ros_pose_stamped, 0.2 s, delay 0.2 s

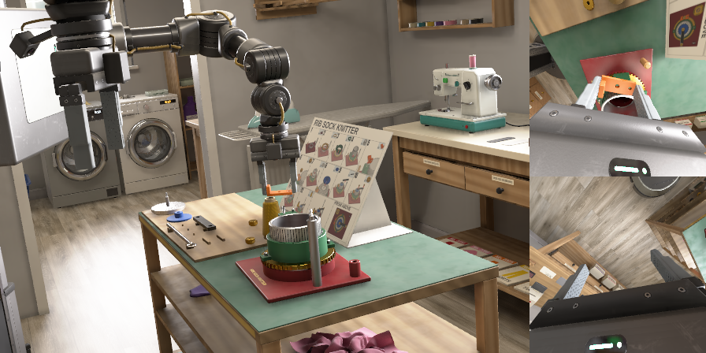R 397 -494 427, 0 0 -100, 0 100 0, 110. L 545 252 177, 0 0 -100, 100 0 0, 57. Base. Camera 676 -1294 557, -10 97 -22, 99 8 -10
right_pose: {position: {x: 0.3965, y: -0.4936, z: 0.4273}, orientation: {x: 0.000, y: -1.000, z: 0.000, w: 0.000}}
right_gripper: {position: 0.1100}
left_pose: {position: {x: 0.5448, y: 0.2522, z: 0.1765}, orientation: {x: -0.707, y: -0.707, z: 0.001, w: 0.001}}
left_gripper: {position: 0.0575}
base: {forward: 0.0000, left: 0.0000, turn_left: 0.000}

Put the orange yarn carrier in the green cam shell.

right_pose: {position: {x: 0.3961, y: -0.4937, z: 0.4267}, orientation: {x: 0.000, y: -1.000, z: 0.000, w: 0.000}}
left_pose: {position: {x: 0.5532, y: 0.2269, z: 0.1716}, orientation: {x: -0.566, y: -0.824, z: 0.000, w: 0.001}}
left_gripper: {position: 0.0475}
